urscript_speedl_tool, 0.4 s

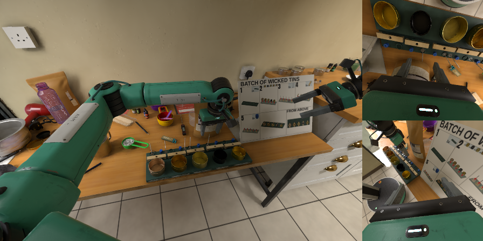R 448 284 443, -72 64 27, 35 0 94, 100. L 125 414 449, -3 99 13, -98 0 -20, 59. Base. Head 18 38. Camera 517, 0 62 79, 100 0 0

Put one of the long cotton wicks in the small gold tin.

speedl(in_tool([0.000, 0.000, 0.000, 0.00, 0.00, 0.00]), a=5) # right
rq_move(23) # right
speedl(in_tool([0.005, 0.000, 0.049, -0.01, 0.00, 0.00]), a=5) # left
rq_move(136) # left
set_base([0.000, 0.000, 0.000])
set_head([0.00, 0.00])
